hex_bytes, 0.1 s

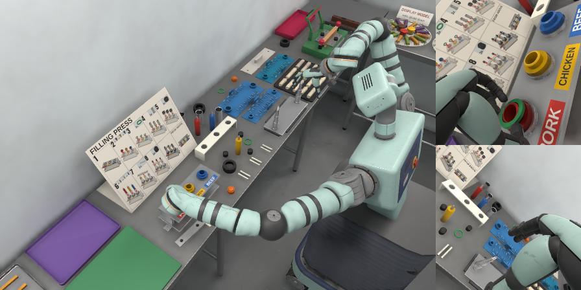R 322 837 1013, 0 100 0, -80 0 60, 81, tips 13 -10 103, 18 89 104, 3 90 105. L -154 1077 691, -3 100 4, 37 5 -93, 22, tips 13 -15 90, 14 -63 92, 5 -37 61. Base. Camera 1181, 0 75 67, 100 0 0

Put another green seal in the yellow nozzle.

8008008008008008000008008008008008008008008008008257E27998008008009FD80D800800800800800800800800800800800
